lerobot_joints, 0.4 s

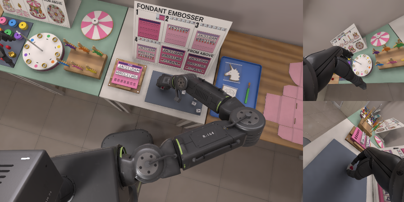R joints 89 85 -126 112 111 -26 -55, 378 -325 25, 0 0 -100, 53 85 0, 8, tips 13 25 104, 13 54 105, 6 36 62, -9 34 55, -18 33 49. L joints 132 54 -114 116 83 -70 62, 511 204 350, 0 0 -100, -100 0 0, 81, tips 13 10 103, 18 -89 104, 3 -90 105, -11 -90 102, -24 -88 86. Torso joints 780. Base. Camera 140 -239 909, 20 -2 -98, -17 -99 -1
{"right_j1.pos": 88.9, "right_j2.pos": 85.3, "right_j3.pos": -126.0, "right_j4.pos": 111.9, "right_j5.pos": 110.8, "right_j6.pos": -26.4, "right_j7.pos": -55.3, "right_grip.pos": 10, "right_thumb_x.pos": 12.7, "right_thumb_y.pos": 24.7, "right_thumb_z.pos": 104.0, "right_index_x.pos": 13.0, "right_index_y.pos": 53.7, "right_index_z.pos": 105.1, "right_middle_x.pos": 5.5, "right_middle_y.pos": 36.4, "right_middle_z.pos": 61.8, "right_ring_x.pos": -8.6, "right_ring_y.pos": 33.5, "right_ring_z.pos": 54.8, "right_little_x.pos": -17.9, "right_little_y.pos": 33.3, "right_little_z.pos": 49.2, "left_j1.pos": 131.8, "left_j2.pos": 54.4, "left_j3.pos": -114.3, "left_j4.pos": 115.7, "left_j5.pos": 83.5, "left_j6.pos": -70.5, "left_j7.pos": 61.8, "left_grip.pos": 100, "left_thumb_x.pos": 12.6, "left_thumb_y.pos": 10.3, "left_thumb_z.pos": 103.3, "left_index_x.pos": 17.8, "left_index_y.pos": -89.0, "left_index_z.pos": 104.3, "left_middle_x.pos": 3.3, "left_middle_y.pos": -89.5, "left_middle_z.pos": 105.2, "left_ring_x.pos": -10.6, "left_ring_y.pos": -90.1, "left_ring_z.pos": 102.1, "left_little_x.pos": -23.7, "left_little_y.pos": -87.9, "left_little_z.pos": 85.7, "t1.pos": 780.1, "forward.pos": 0.0, "left.pos": 0.0, "turn_left.pos": 0.0}

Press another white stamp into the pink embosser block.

{"right_j1.pos": 89.4, "right_j2.pos": 85.8, "right_j3.pos": -125.7, "right_j4.pos": 112.4, "right_j5.pos": 110.3, "right_j6.pos": -27.2, "right_j7.pos": -54.6, "right_grip.pos": 0, "right_thumb_x.pos": 13.6, "right_thumb_y.pos": 37.0, "right_thumb_z.pos": 100.2, "right_index_x.pos": 14.6, "right_index_y.pos": 41.7, "right_index_z.pos": 101.3, "right_middle_x.pos": 5.6, "right_middle_y.pos": 36.5, "right_middle_z.pos": 56.6, "right_ring_x.pos": -8.6, "right_ring_y.pos": 33.4, "right_ring_z.pos": 50.9, "right_little_x.pos": -17.0, "right_little_y.pos": 33.3, "right_little_z.pos": 46.2, "left_j1.pos": 131.8, "left_j2.pos": 54.4, "left_j3.pos": -114.3, "left_j4.pos": 115.7, "left_j5.pos": 83.5, "left_j6.pos": -70.5, "left_j7.pos": 61.8, "left_grip.pos": 100, "left_thumb_x.pos": 12.6, "left_thumb_y.pos": 10.3, "left_thumb_z.pos": 103.3, "left_index_x.pos": 17.8, "left_index_y.pos": -89.0, "left_index_z.pos": 104.3, "left_middle_x.pos": 3.3, "left_middle_y.pos": -89.5, "left_middle_z.pos": 105.2, "left_ring_x.pos": -10.6, "left_ring_y.pos": -90.1, "left_ring_z.pos": 102.1, "left_little_x.pos": -23.7, "left_little_y.pos": -87.9, "left_little_z.pos": 85.7, "t1.pos": 780.2, "forward.pos": 0.1, "left.pos": 0.1, "turn_left.pos": 0.0}
